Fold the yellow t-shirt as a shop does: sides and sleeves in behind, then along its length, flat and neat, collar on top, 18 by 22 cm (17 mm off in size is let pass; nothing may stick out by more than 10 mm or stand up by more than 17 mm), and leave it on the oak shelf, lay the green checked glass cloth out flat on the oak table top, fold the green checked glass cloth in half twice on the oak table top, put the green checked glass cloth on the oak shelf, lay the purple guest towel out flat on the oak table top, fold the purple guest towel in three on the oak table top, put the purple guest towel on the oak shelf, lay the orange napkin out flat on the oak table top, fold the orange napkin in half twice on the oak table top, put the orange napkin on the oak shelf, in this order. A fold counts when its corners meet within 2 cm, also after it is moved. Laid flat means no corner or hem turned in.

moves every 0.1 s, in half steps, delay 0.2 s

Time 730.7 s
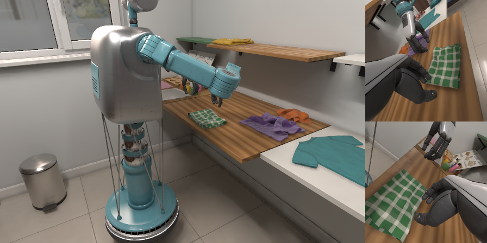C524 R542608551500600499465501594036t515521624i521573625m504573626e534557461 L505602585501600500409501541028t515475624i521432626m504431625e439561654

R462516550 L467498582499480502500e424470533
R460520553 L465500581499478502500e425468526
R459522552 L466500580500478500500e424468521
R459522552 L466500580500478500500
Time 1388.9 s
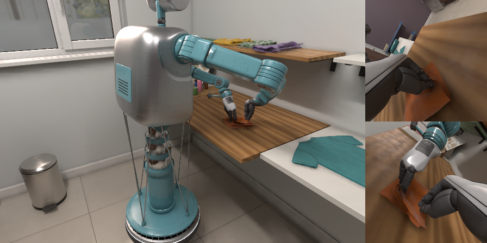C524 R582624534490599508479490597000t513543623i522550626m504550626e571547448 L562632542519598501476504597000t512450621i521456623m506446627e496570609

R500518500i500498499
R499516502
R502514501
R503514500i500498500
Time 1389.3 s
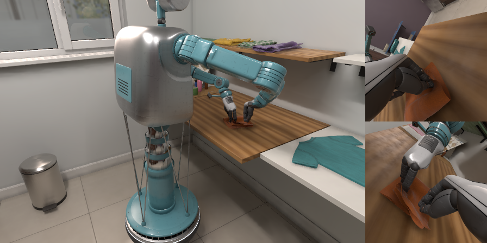C524 R581628535490599508479490597000t513543623i522550625m504550626e572549449 L562632542519598501476504597000t512450621i521456623m506446627e496570609

R500512500
R500510500
R500510500t501508497i499493497m500496498
R500510500t503522490i498484492m501492495
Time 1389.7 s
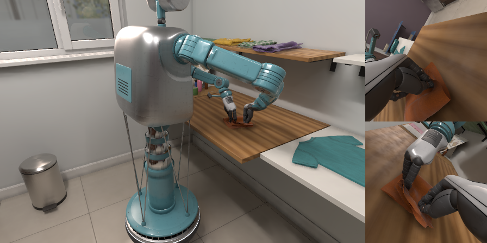C524 R581630535490599508479490597000t513543623i522551626m504550626e572551450 L562632542519598501476504597000t512450621i521456623m506446627e496570609

R500510500t506534481i496477487m501488492
R500508500t507534481i498476487m502488493
R498508499499500502500
hold
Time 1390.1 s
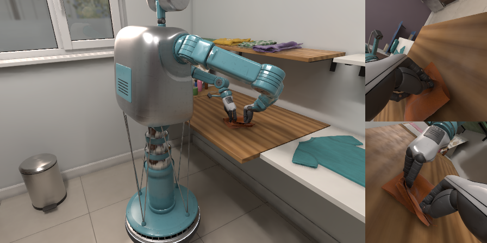C524 R581632535490599509479489597000t511545622i518549625m505551625e571552451 L562632542519598501476504597000t512450621i521456623m506446627e496570609

Rt508531482
Ri498482489
hold
hold
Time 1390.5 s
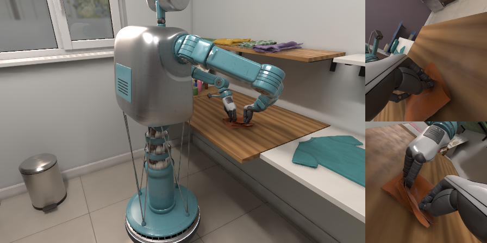C524 R581632535490599509480489597000t511550621i521544623m502551625e571552451 L562632542519598501476504597000t512450621i521456623m506446627e496570609

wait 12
L500500500500502500500
L500496500
L500492500500504500500
L500488500
L501490498503504500500
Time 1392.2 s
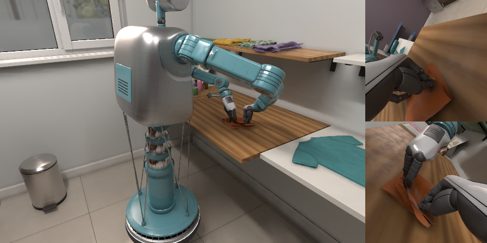C524 R581632535490599509480489597000t511550621i521544623m502551625e571552451 L562632542519598501477504597000t512450621i521456623m506446627e496570609

L502494494
L501498488
L500500486502500501500
L500500486t506478487i499514492m499514492
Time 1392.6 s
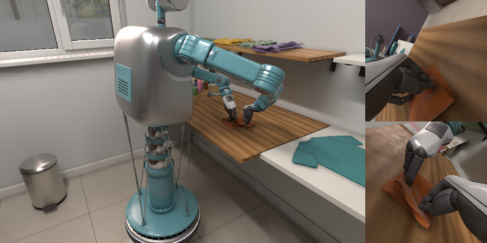C524 R581632535490599509480489597000t511550621i521544623m502551625e571552451 L562630541519598501479503598000t512450621i521456623m506446627e497568609

L500500486502500501500t505483491i500510495m499511494
L500500486t507472483i499519489m500516491
L500500486503500500500i500520489
L500500486
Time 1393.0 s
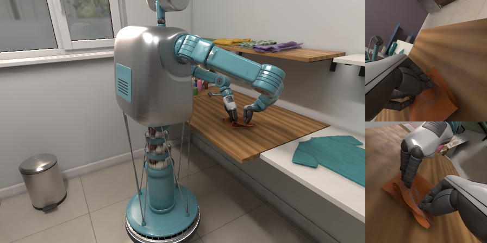C524 R581632535490599509480489597000t511550621i521544623m502551625e571552451 L562630538519598502479502598000t509450621i518455623m503446627e498568607

L499500487502500501500t509472484i499519489m498518490
L501500488503500502500
L500500486504500501500
L500500486m498518490
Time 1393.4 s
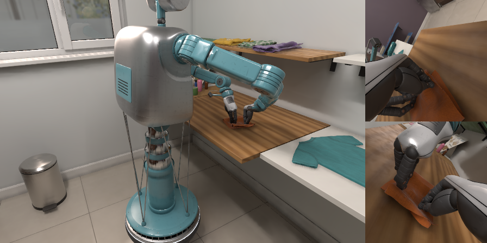C524 R581632535490599509480489597000t511550621i521544623m502551625e571552451 L562630536519598504479500598000t512449621i520456623m507445628e499568605

L500502486502500501500
L500502486503500502500
L500500486504500501500
L499500487
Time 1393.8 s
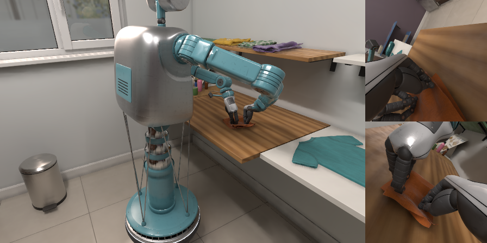C524 R581632535490599509480489597000t511550621i521544623m502551625e571552451 L562630533518598506479498598000t511449621i520458623m503446627e500567602

L500500486503500500500e500508486
L500502486503500502500e498510482
L500502486503500502500
Rt508529483 L500500486
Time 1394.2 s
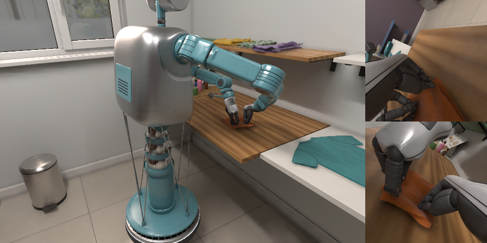C524 R581632535490599509480489597000t511550621i521544623m502551625e571552451 L562630530518598509479495598000t511449621i520458622m502446627e501567599

L500500486
L500500486
L499500484
L500500483
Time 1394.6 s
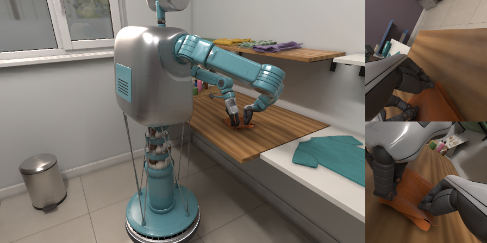C524 R581632535490599509480489597000t511550622i521544623m502551625e571552451 L562630527517598510479494598000t511449621i520458622m502446627e502568596

L501498484
L500496486
L498492489
L496486492
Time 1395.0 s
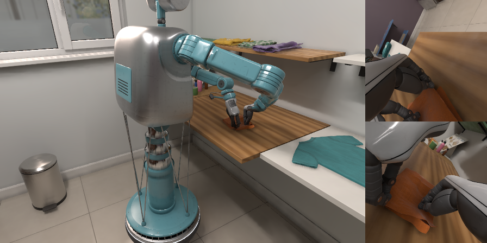C524 R581632535490599509480489597000t511550622i521544623m502551625e571552451 L561629523517598510480494598000t511449621i520458622m502446627e502568593

L493480495
L492476497
L490476500
L488478504500498500500
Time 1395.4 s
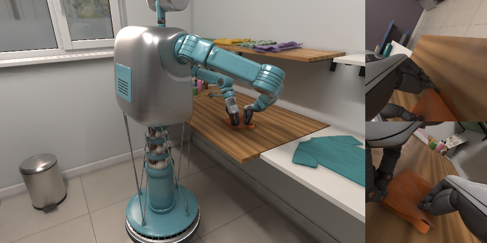C524 R581632535490599509480489597000t511550622i521544623m502551625e571552451 L560626522517598510479494598000t511449621i520458622m502446627e503567593

L482484512497492498500t506490496i499504498m502510495
L477490523493490495500t505494498i501501500m502508496
L472496529492488494500t504497499i501500501m502507497
L471496531492486494500t503501500i502499501m501505498
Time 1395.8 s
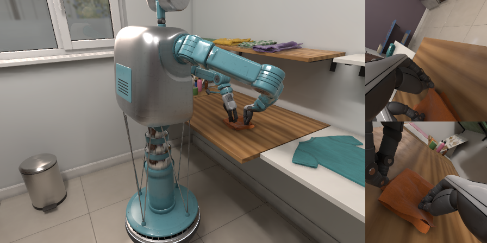C524 R581632535490599509480489597000t511550622i521544623m502551625e571552451 L557622523518598509476496597000t510449621i520456623m503446627e502566598

L469496530492486494500t502506501i501496501m500503498
L471496531489486495500
L471496531489486495500i501496501
L471496531492486494500t501502501i501498501m500504499
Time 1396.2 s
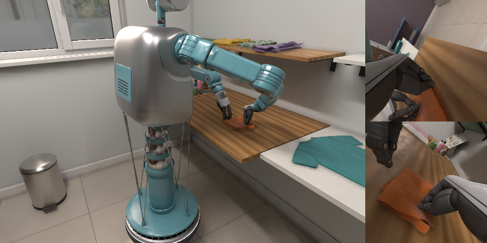C524 R581632535490599509480489597000t511550622i521544623m502551625e571552451 L550620530522597505466503594000t511451621i522454624m503446627e496570609

L472496529492486494500
L473498528492488494500
L481498521495490497500i501498501
L489500512497494498500m501502499
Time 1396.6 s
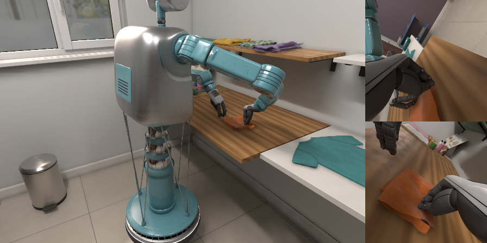C524 R581632535490599509480489597000t511550622i521544623m502551625e571552451 L544619536526596500457511590000t511452621i523453624m502447627e486575618

L497500505t501504501i501497501
hold
Lt501503501
Lt501502501i501498501
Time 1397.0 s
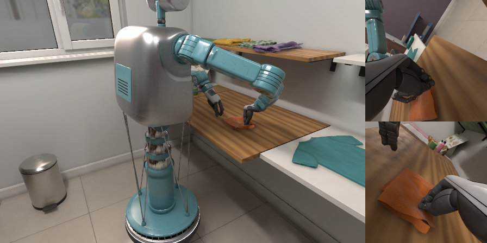C524 R581632535490599509480489597000t511550622i521544623m502551625e571552451 L542619538528596499454514588000t512452621i523453625m503447627e481578621

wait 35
Lt501503500i500499500
hold
Lt501502500
hold
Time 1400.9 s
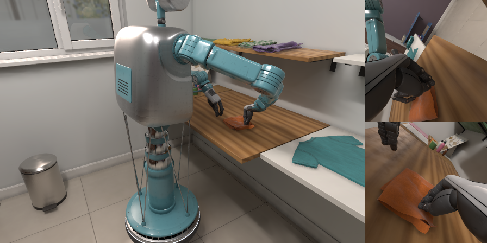C524 R581632535490599509480489597000t511550622i521544623m502551625e571552451 L542619538528596499454514588000t512453621i524453625m503447627e481578621

Lm500502499
hold
hold
hold
hold
hold
hold
hold
hold
hold
Lm501502499
hold
hold
Lm500503499
Lm500503498
hold
hold
hold
hold
hold
hold
hold
hold
hold
hold
Lm500502499
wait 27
Lm501503499
hold
hold
hold
hold
hold
hold
hold
hold
hold
hold
Lm500502498
hold
hold
hold
hold
hold
hold
hold
hold
hold
hold
hold
hold
hold
hold
hold
hold
hold
hold
hold
Lm500502499
hold
hold
hold
R500506497
R500504497
R501500498
R501494498
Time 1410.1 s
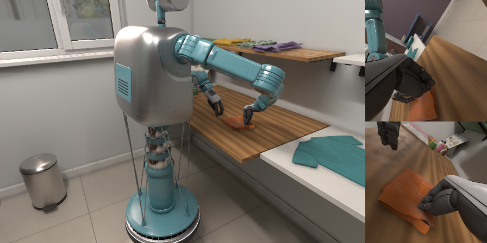C524 R581632535490599509480489597000t511550622i521544623m502551625e571552451 L542619538528596499454514588000t512453621i524452625m503448626e481578621

R498488499
R498484499
R500484500e502486497
R502486501e504486498
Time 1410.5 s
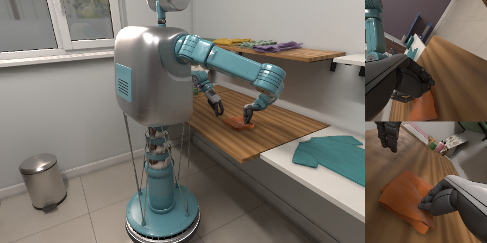C524 R581630535489599508480490597000t511550621i521544623m502551626e571551450 L542619538528596499454514588000t512453621i524452625m503448626e481578621

R500490500
R500494500t506514494i499493496m503492496
Rt504509496i500496498m502494497
Rt503506497i501498499m501495498
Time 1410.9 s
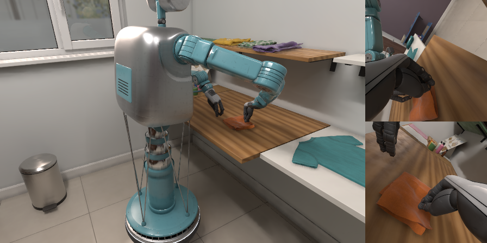C524 R581628535489599508480490597000t511550622i521544623m502551626e572549450 L542619538528596499454514588000t512453621i524452625m503448626e481578621

Rt503503498i502499500m500496498
Rt501497500i501503501m501498499
Rt501497501i501503502
Rt501497500m500499499
R498500499500502500500t500492501i502506502m500503500 L502500501499500502500
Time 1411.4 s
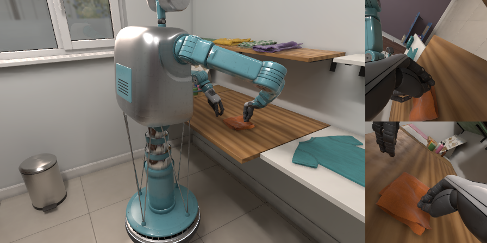C524 R581627535489599508480490597000t512548622i523547624m503552626e572548450 L542619538528596499454514588000t512453621i524452625m503448626e481578621

R495498497501506498500t500483502i502515503m499512501 L505502503
R491496492501512498500t500477502i502520503m499518502 L511504508494502501500e503486509
R486494485500516497500t501482501i500518501m500514500 L516504511492504501500
R483492483501522496500t501490500m501507499 L521504512491506503500
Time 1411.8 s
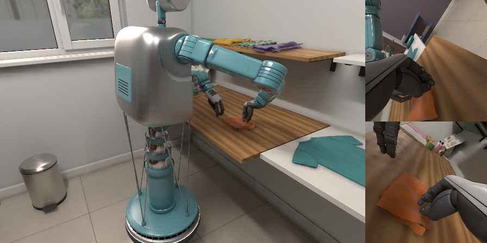C524 R580627535490599509482489598006t512537623i525557627m502560627e572548449 L543619539527596498454515588000t512453621i524452625m503448626e481578622

R478490482502524494500i498504498 L522506513491508503500
R477488481502526494500t501499500 L526506515489508502500
R475490483502526497500t501500501i498500499 L526508515488506504500m501503499
R474492485502526497500m501500500 L524508514488506504500
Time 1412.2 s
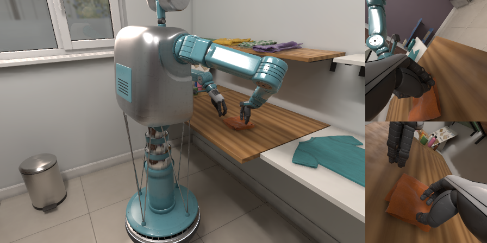C524 R577625531496599511498489599031t513524623i524570626m503570626e569544443 L547620541525596490458520589000t512453621i524452625m503448626e483574624

R475496483501526496500i499500500 L524506514489506502500
R474502482501526496500t501501500m501499499 L521508515491506503500
R474506482501526496500 L517510514491508503500e508492499
R473508483501526496500 L517510514492508501500e505500496
